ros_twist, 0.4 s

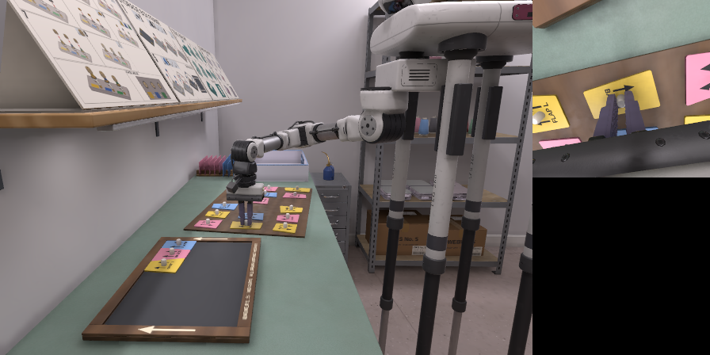R 647 13 24, 0 0 -100, 99 -14 0, 12. Base. Camera 553 1024 410, 3 -97 -23, -100 -3 -1

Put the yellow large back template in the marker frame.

twist: {linear: {x: 0.003, y: 0.025, z: 0.066}, angular: {x: 0.00, y: 0.00, z: 0.00}}
gripper: {position: 0.000}
cmd_vel: {linear: {x: 0.000, y: 0.000}, angular: {z: 0.000}}
